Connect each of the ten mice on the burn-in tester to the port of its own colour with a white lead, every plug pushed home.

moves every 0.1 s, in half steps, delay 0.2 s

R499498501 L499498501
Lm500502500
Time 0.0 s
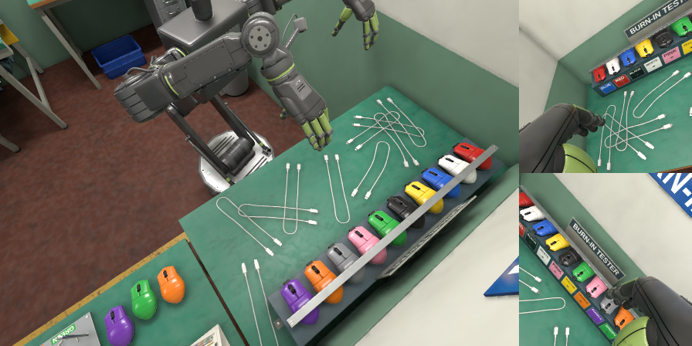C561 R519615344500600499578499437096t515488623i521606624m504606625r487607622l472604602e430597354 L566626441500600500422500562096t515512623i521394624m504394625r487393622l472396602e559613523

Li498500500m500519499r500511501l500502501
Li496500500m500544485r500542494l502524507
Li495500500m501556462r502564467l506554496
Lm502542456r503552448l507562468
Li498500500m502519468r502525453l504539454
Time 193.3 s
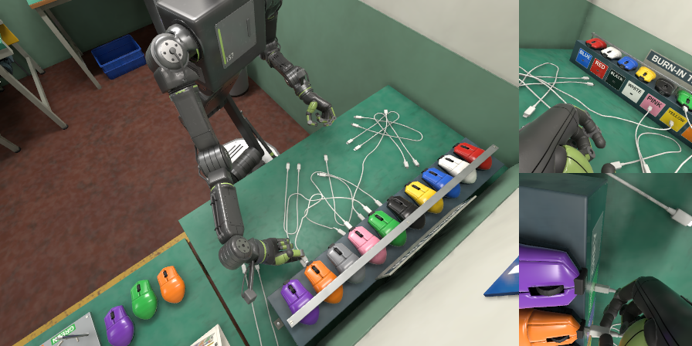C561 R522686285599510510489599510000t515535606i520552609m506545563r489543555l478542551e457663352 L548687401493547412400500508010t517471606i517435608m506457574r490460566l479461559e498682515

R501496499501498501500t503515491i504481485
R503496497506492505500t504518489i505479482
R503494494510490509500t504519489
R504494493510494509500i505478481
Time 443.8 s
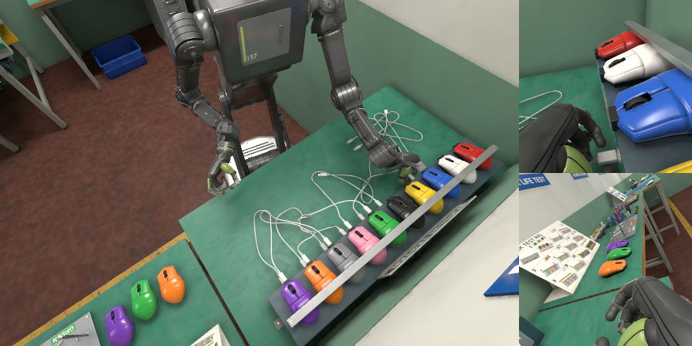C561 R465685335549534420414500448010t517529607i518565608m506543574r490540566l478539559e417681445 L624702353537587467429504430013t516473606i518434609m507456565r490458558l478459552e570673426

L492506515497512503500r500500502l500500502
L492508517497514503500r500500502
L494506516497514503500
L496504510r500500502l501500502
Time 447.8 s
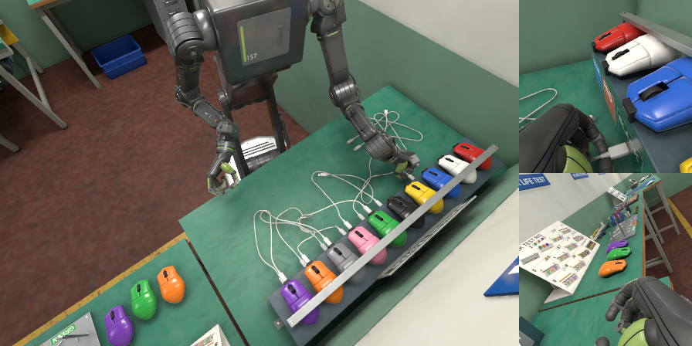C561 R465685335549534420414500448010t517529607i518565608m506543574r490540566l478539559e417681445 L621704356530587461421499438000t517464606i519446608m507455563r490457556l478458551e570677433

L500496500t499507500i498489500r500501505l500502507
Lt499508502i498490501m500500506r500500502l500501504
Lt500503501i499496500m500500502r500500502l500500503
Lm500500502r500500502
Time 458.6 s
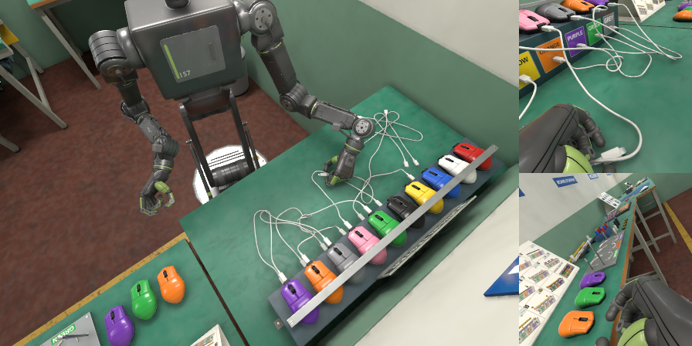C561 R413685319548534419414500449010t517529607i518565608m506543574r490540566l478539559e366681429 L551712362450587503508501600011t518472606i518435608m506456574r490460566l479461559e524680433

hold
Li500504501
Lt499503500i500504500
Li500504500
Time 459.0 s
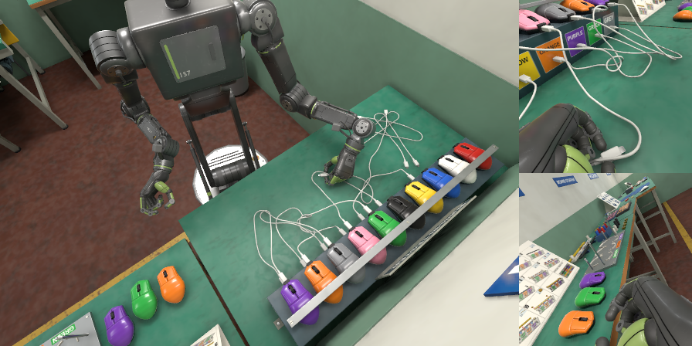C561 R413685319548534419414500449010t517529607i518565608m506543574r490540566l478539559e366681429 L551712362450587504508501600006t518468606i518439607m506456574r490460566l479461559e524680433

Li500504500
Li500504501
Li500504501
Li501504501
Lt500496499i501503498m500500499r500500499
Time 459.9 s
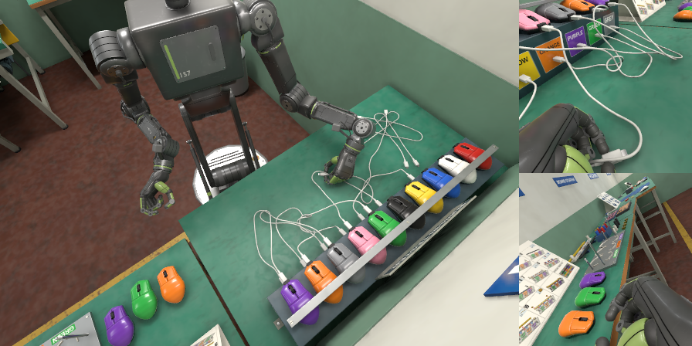C561 R413685319548534419414500449010t517529607i518565608m506543574r490540566l478539559e366681429 L551712362450587504508501600003t518469606i520445607m506456573r490460565l479461559e524680433

Lt501487493i502515491m500500497l501499498
Lm500500497r500500497l500500498
hold
L497498500t501486493m500500497r500500497l500500498
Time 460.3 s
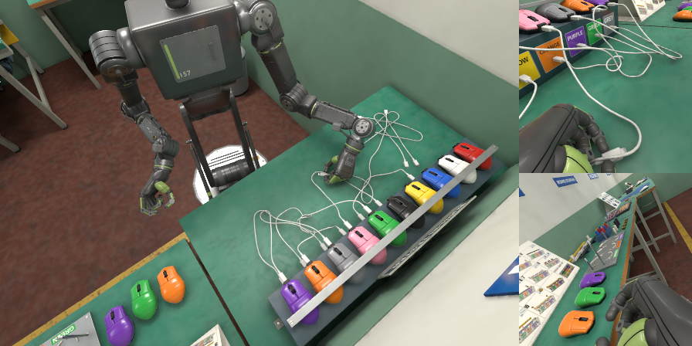C561 R413685319548534419414500449010t517529607i518565608m506543574r490540566l478539559e366681429 L551712362450587504508501600002t518467606i519444608m506456570r491460562l479461556e524680433

L497484500
L505464497500484500500t501487493i503515491m500500497r500499498l500499498
L514450494500464500500t500491495i502512494m500500497r499499498l500499498
L518456492500450500500t500494496i502509495
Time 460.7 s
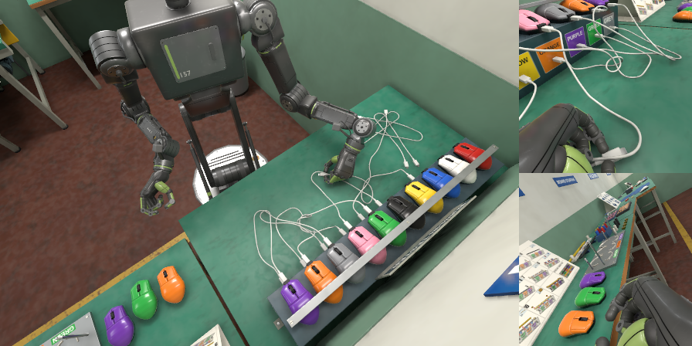C561 R413685319548534419414500449010t517529607i518565608m506543574r490540566l478539559e366681429 L550710362450586504508500600002t518467607i519444609m506456566r491460559l479460554e524680433

L523468489500440500500t500493496m500499498r499499499l500499498e470514519
L525474487500436500500i502510495e475514528
L525476487500436500500r500498499e482512538
L522476487500438500500e485508535
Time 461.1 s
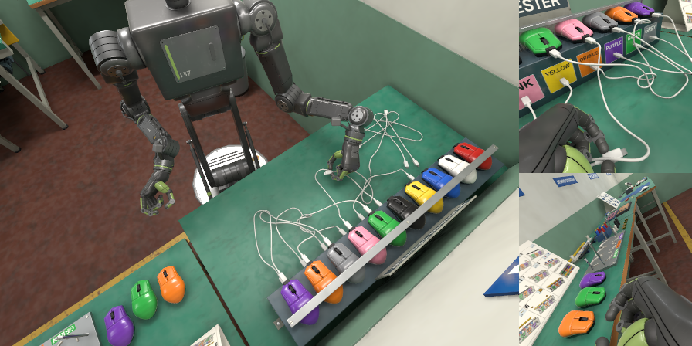C561 R413685319548534419414500449010t517529607i518565608m506543574r490540566l478539559e366681429 L555702359451586487473500596002t518467607i519444609m506456563r490459557l478459552e518683436

L523476486500436500500e486506528
L522478485497436500500t500492496i500511494e490504520
L522478485497436500500t501490495i501512493e497502516
L522476485500438500500t500493496i500510494e503500503
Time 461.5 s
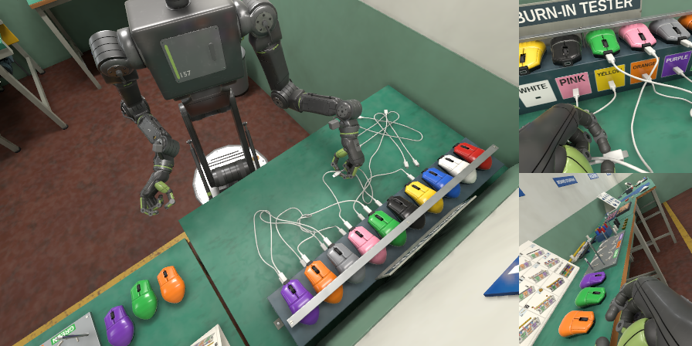C561 R413685319548534419414500449010t517529607i518565608m506543574r490540566l478539559e366681429 L561697356463586466431499573002t518467607i521444610m506455563r490457556l478458551e515685442

L522476485500436500500t501491495i502512493e505498488
L522476485499436499500t502490494i503513492e498498472
L522476485499436499500t502488494i503514491e503496460
L522478485500436500500t502487493i504516490e511492451
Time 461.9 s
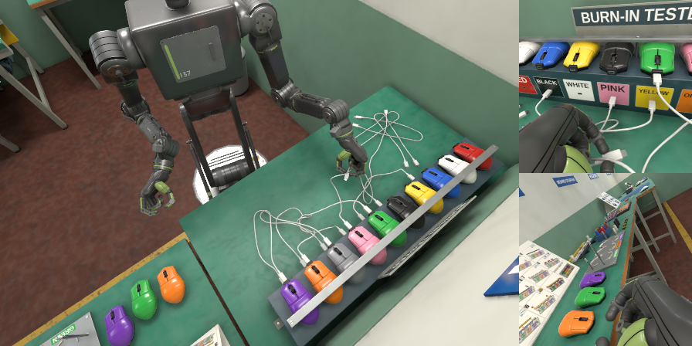C561 R413685319548534419414500449010t517529607i518565608m506543574r490540566l478539559e366681429 L566692352483586452405499532002t517467607i518444610m506455562r490457556l478458551e515685443

L523478483500436500500t502485492i504517489e517486442
L524478482499436499500t502485491i504517488e519480434
L526478480499436499500e520474427
L530486473499444499500e527466425
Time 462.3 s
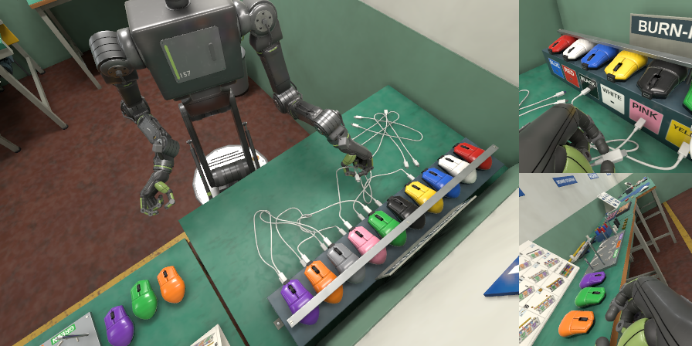C561 R413685319548534419414500449010t517529607i518565608m506543574r490540566l478539559e366682429 L572688348508585449401499485002t517467607i518444610m506455562r490457556l478458551e517683433

L535494461500454500500t501488493i503515490e527460428
L533502463500472500500t501492496i502511494e517466442
L522506469e507478466
L511506485
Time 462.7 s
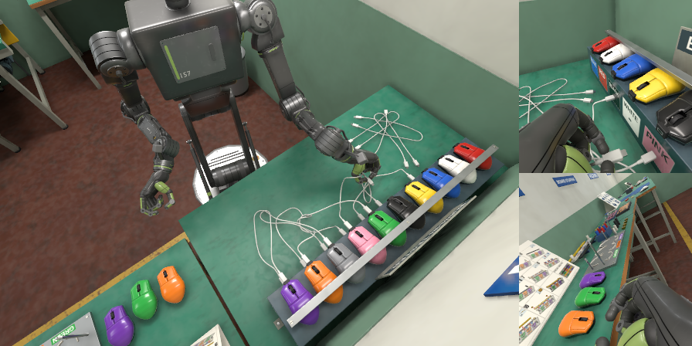C561 R413685319548534419414500449010t517529607i518565608m506543574r490540566l478539559e366682429 L580685342529585456417500445002t517467607i518444610m506455562r490457556l478458551e522676417

L503500497
hold
hold
hold
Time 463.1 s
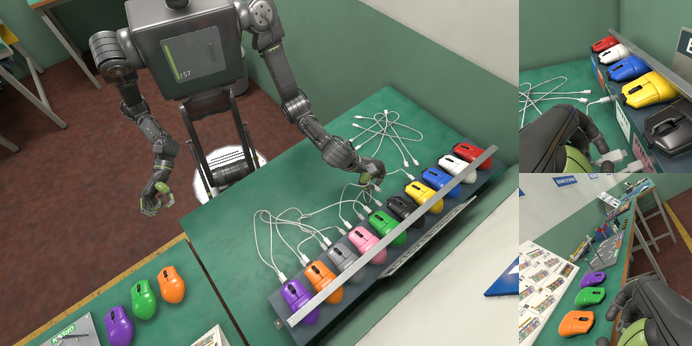C561 R413685318548534419414500449010t517529607i518565608m506543574r490540566l478539559e366681429 L583686338531585457419500441002t517467607i518444610m506455562r490457556l478458551e523673412

hold
hold
L500498503
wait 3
L509494492504496501500
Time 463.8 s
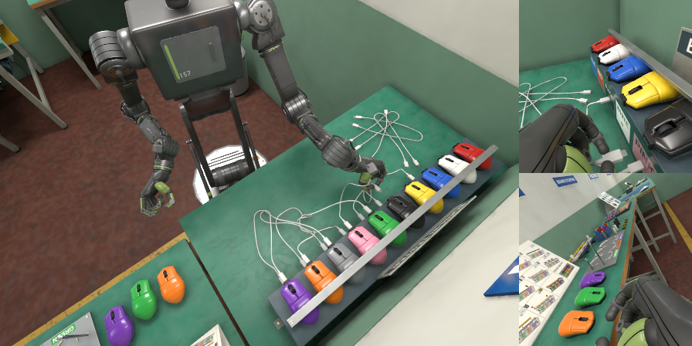C561 R413685318548534419414500449010t517529607i518565608m506543574r490540566l478539559e366681429 L584686338531585457419500442002t517467607i518444610m506455562r490457556l478458551e523673412

L519492482507494501500
L519492476
L512496481
L508498488500498500500
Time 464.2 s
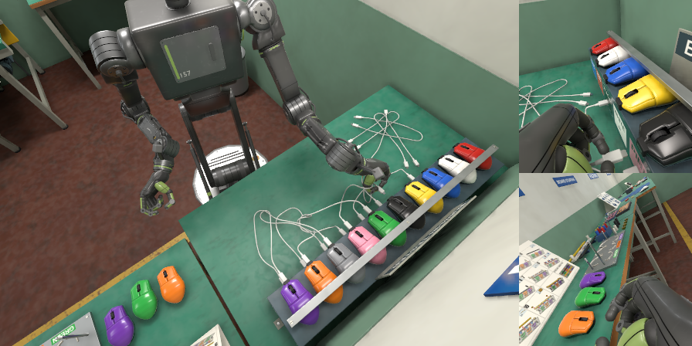C561 R413685318548534419414500449010t517529607i518565608m506543574r490540566l478539559e366681429 L586686335531586461420501439002t517467607i518444610m506455562r490457556l478458551e524670408

L505496494
L504496496
L504498496
L503498497
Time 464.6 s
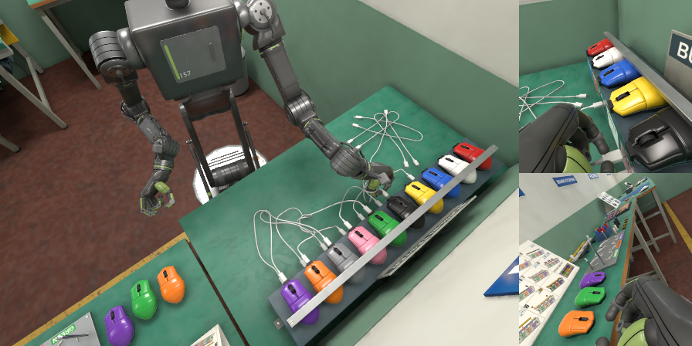C561 R413685318548534419414500449010t517529607i518565608m506543574r490540566l478539559e366681429 L588685333531587461421501439002t517467607i518444610m506455562r490457556l478458551e525667405

Lt501491495i502512493
Lt502489494i503513492
Lt502488494i503514491
Lt502487493i503516490
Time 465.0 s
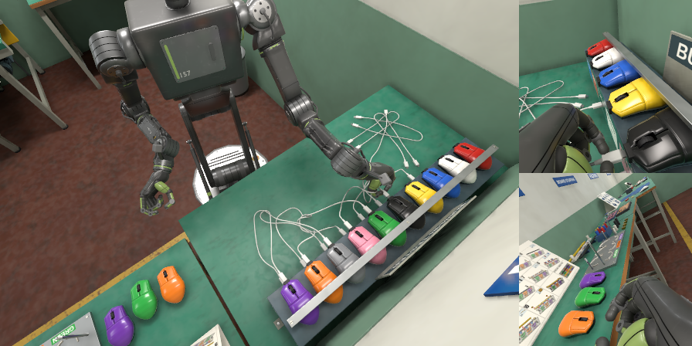C561 R413685319548534419414500449010t517529607i518565608m506543574r490540566l478539559e366681429 L589685332531587461421501439002t517467607i518444610m506455562r490457556l478458551e526667404

Lt503485492i504517489
L500498497t503483490i504519487
L501498496t504477485i505524481
L501498496i506524480
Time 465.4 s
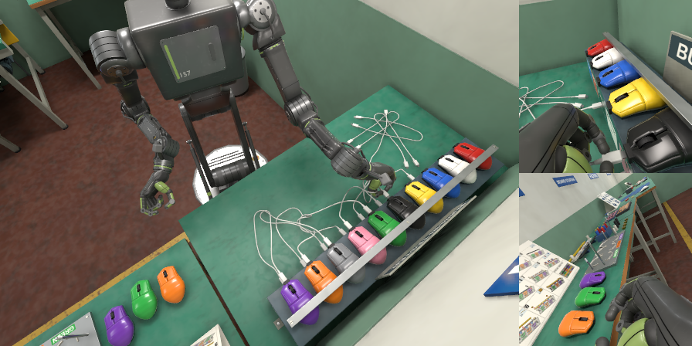C561 R413685319548534419414500449010t517529607i518565608m506543574r490540566l478539559e366681429 L589685332531587461421501439002t516467607i519444610m506455562r490457556l478458551e526667404

L501498496t505476484
L503498494
Li506525480
hold
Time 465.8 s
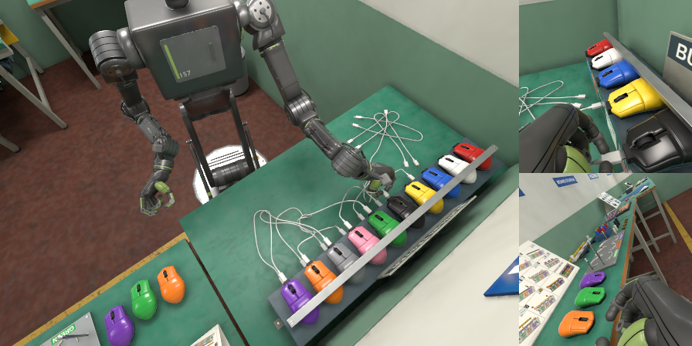C561 R413685319548534419414500449010t517529607i518565608m506543574r490540566l478539559e366681429 L589685332531587461421501439002t515466607i518444610m506455562r490457556l478458551e526667404

hold
hold
hold
L498498496503488503500t506473481i507528476
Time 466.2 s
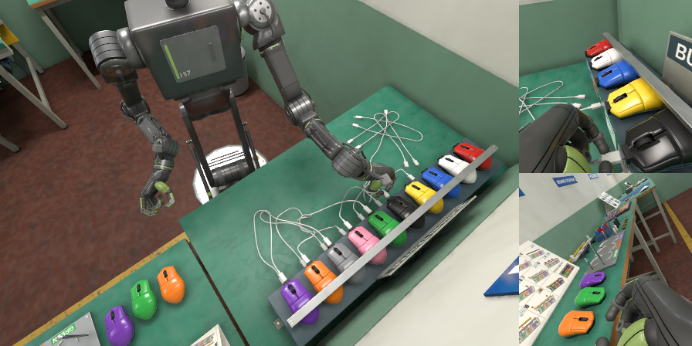C561 R413685319548534419414500449010t517529607i518565608m506543574r490540566l478539559e366681429 L589685332531587461421501439002t515466607i518444611m506455562r490457556l478458551e526666404

L498498493504476504500t506471478i508530472
L499498489504476501500t507470477
L504496487503482500500i508531471
L506496487500486500500t507471478
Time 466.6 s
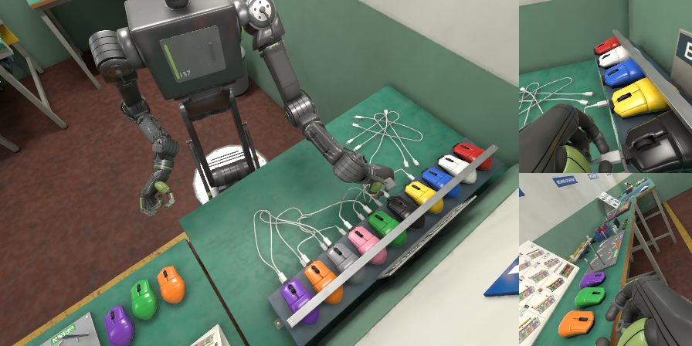C561 R413685319548534419414500449010t517529607i518565608m506543574r490540566l478539559e366681429 L589685332534588467428501430001t515465607i518443611m506455562r490457556l478458551e525664400

L508496488499490499500
L509496487499492499500
L511498488
L508498494
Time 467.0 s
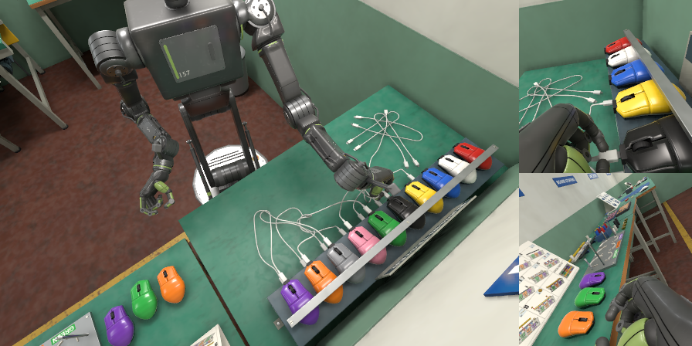C561 R413685319548534419414500449010t517529607i518565608m506543574r490540566l478539559e366681429 L589685330537588471435502424000t513463605i518441611m506455562r490457556l478458551e524659394

L505498497500504500500
hold
hold
L505500497497502500500
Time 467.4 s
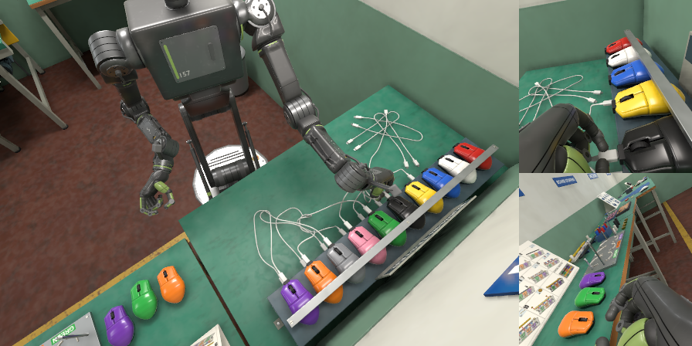C561 R413685319548534419414500449010t517529607i518565608m506543574r490540566l478539559e366681429 L589685330537588471435502424000t513463605i518441611m506455562r490457556l478458551e524658393

hold
hold
L503498500
L499498501t509474481i508532472
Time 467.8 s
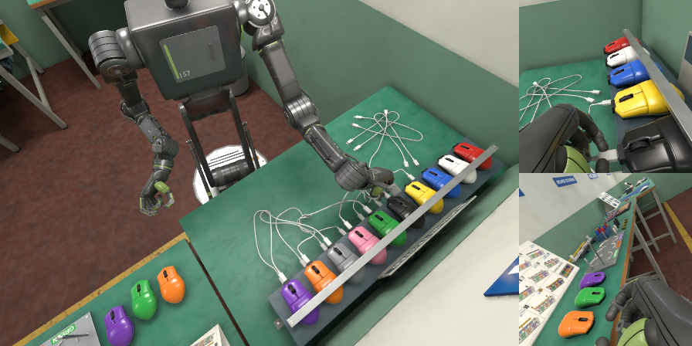C561 R413685319548534419414500449010t517529607i518565608m506543574r490540566l478539559e366681429 L589685330537588470435501424000t513463605i518441611m506455562r490457556l478458551e524659394

Lt507481487i506526479m500500503r500501502l500501501
Lt505496497i502509492m500501506r500502506l501501503
Lt504508501i499495497m500501510l501502507
Lt504510501i499492497m500501509l500501505
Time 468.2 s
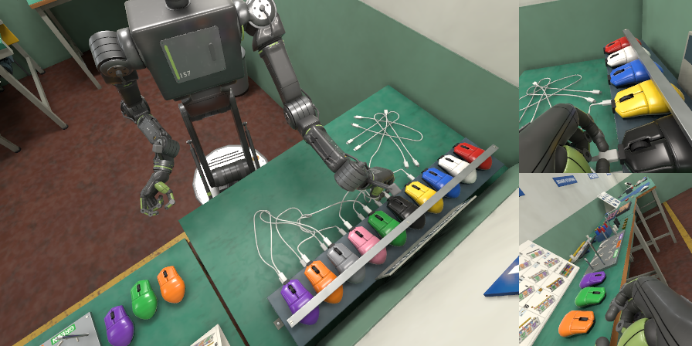C561 R413685318548534419414500449010t517529607i518565608m506543574r490540566l478539559e366681429 L589685330537588470435501424000t514463605i518441611m506455564r490458557l478459551e524659394

Lt503510502i499490498m500500503r500500502l500501503
Lt501505501i499495500m500500502r500500502l500500502
Lt500501500i500499500m500500501r500500502
L497498506t499499500m500500502r500500502
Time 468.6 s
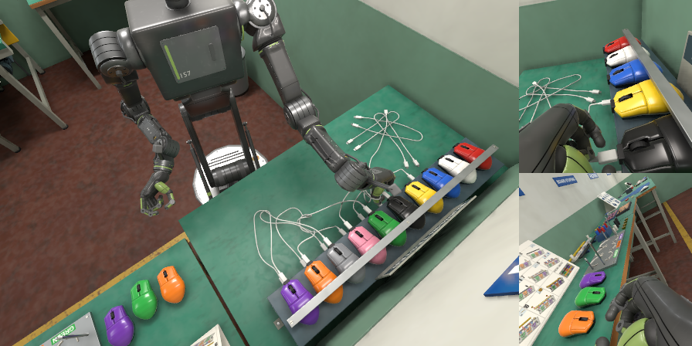C561 R413685318548534419414500449010t517529607i518565608m506543574r490540566l478539559e366681429 L589685330537588470435501424014t518473607i518433607m506457573r490459562l478461557e524659394

L496500510500510500500r500500502l500500502
L494504513499520501500r500500502
L491506516499526501500
L491504516499524501500l501500500
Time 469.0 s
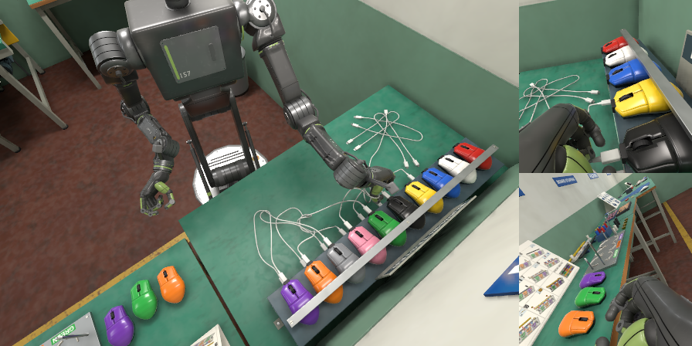C561 R413685318548534419414500449010t517529607i518565608m506543574r490540566l478539559e366681430 L588685331535588468431501428013t517473607i518433607m506457574r490459565l478461559e524661396

L493500510500514500500
L499498504
hold
L500498500500500500500
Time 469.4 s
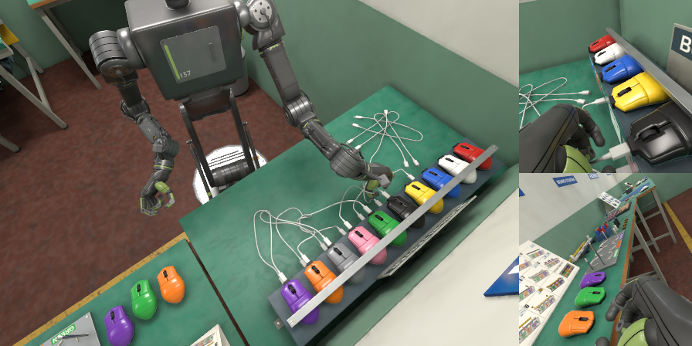C561 R413685319548534419414500449010t517529607i518565608m506543574r490540566l478539559e366681430 L587686333530588463422500438013t517473607i518433607m506457574r490459566l479461559e524667404

Lt500495500i500505501
L497494500
Li500505500
L496494499i501506500
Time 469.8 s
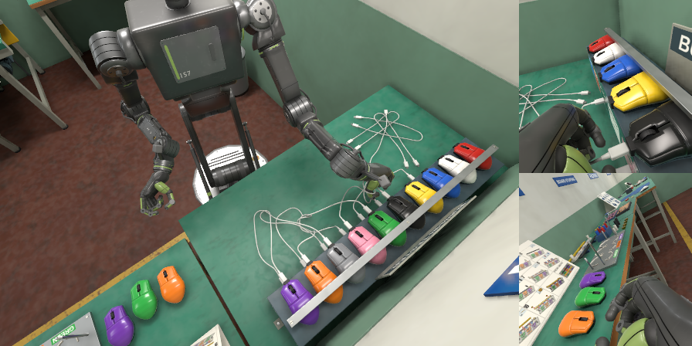C561 R413685318548534419414500449010t517529607i518565608m506543574r490540566l478539559e366681429 L587687333529588463422500438012t517472607i518434608m506457574r490459566l479461559e524667404

L497496500i501506500
Lt500499500i501505500
Lt500497500i500506500
Lt500496499i500501499
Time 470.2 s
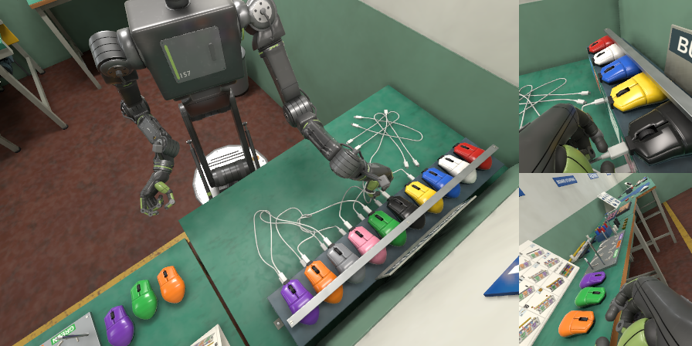C561 R413685318548534419414500449010t517529607i518565608m506543574r490540566l478539559e366681429 L587686333529588463422500438004t517468607i518442609m506457574r490459566l479461559e524667403

Li500500499
Lt500501499i500502498
Lt501495497i502509496m500500498r500500499l500500499
Lt502489494i503515492m500500497r500500497l500500497
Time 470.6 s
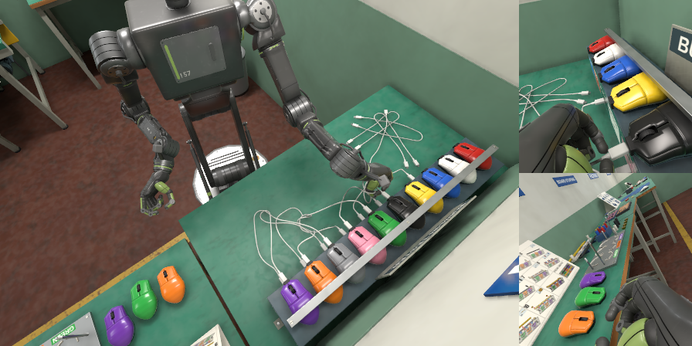C561 R413685318548534419414500449010t517529607i518565608m506543574r490540566l478539559e366681429 L587686333529588463422500438000t517465607i518443609m506457574r490459566l479461559e524667403

Lt502484491i504518488m500500497
Li504518488m500500497r500500497
Lt502483490m500500497r500500497l501499498
L500500503m500500497l501499498
L503500503i504519487m500500497r500500497l501499498
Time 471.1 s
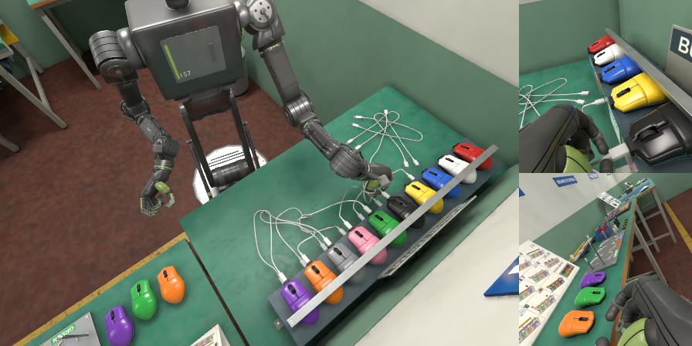C561 R413685319548534419414500449010t517529607i518565608m506543574r490540566l478539559e366681429 L587686333530588463422500438000t517465606i518444609m506456571r490460563l479461557e524667403

L504500498m500500497l500500498
L507500493500496500500m500500497r500499497l500500498
L509498490
L511498485500496500500m500500497r500499498l500499498
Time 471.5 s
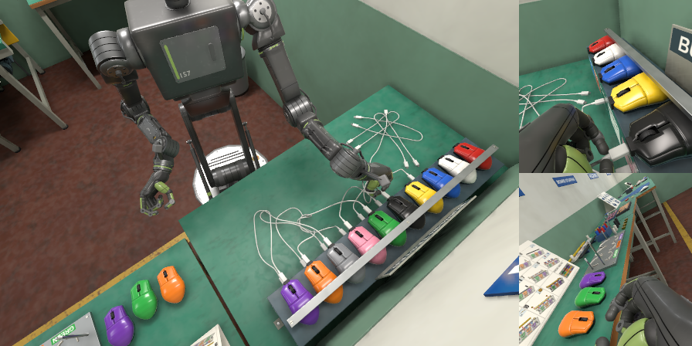C561 R413685319548534419414500449010t517529607i518565608m506543574r490540566l478539559e366681429 L587686333529588463422500438000t517465607i518444609m507456568r490459560l479460554e524667403

L509498484
L506498487
L504496493499504499500m500499499r499499499l500499499
L501496499499506499500
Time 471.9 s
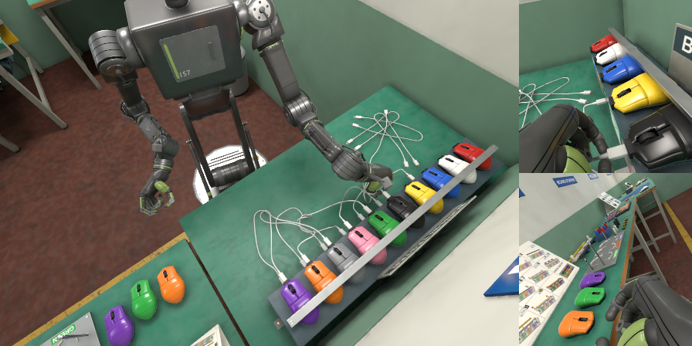C561 R413685319548534419414500449010t517529607i518565608m506543574r490540566l478539559e366681429 L588686333530589465424500435000t516464606i519445608m507456564r490459557l479459552e524665401

L500496500
L500494497500502500500
L500494497500502500500
hold
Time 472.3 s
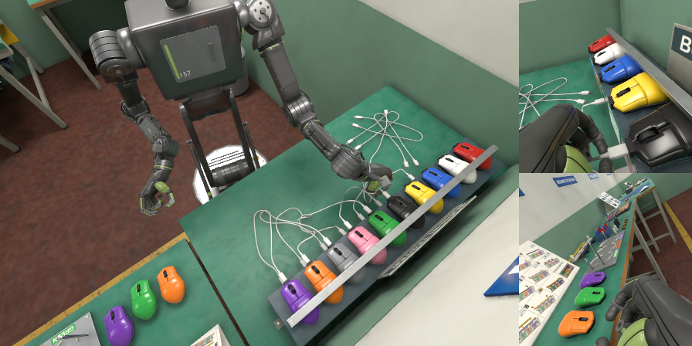C561 R413685319548534419414500449010t517529607i518565608m506543574r490540566l478539559e366681429 L588687333530588464422500437000t517464606i519446608m507455563r490458556l478458551e524666403

Lt503482489i504518488r500499499
L501496496497500503500i504519487
L501496496495498509500t503481488
L501494493496496507500
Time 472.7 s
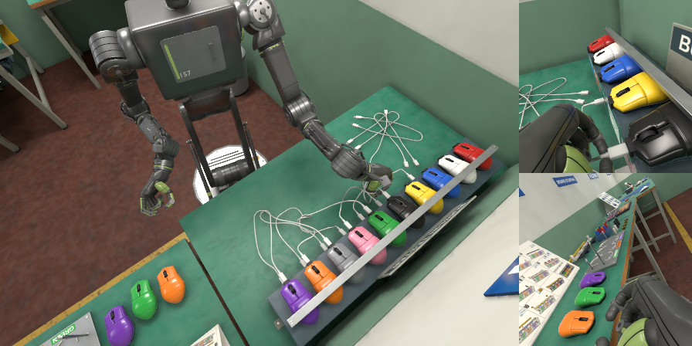C561 R413685319548534419414500449010t517529607i518565608m506543574r490540566l478539559e366681429 L588687333529588463422500438000t517464606i519446608m507455563r490457556l478458551e524667403

L504494490499496501500
L505496488499496499500
L508496485
L509496484500498500500
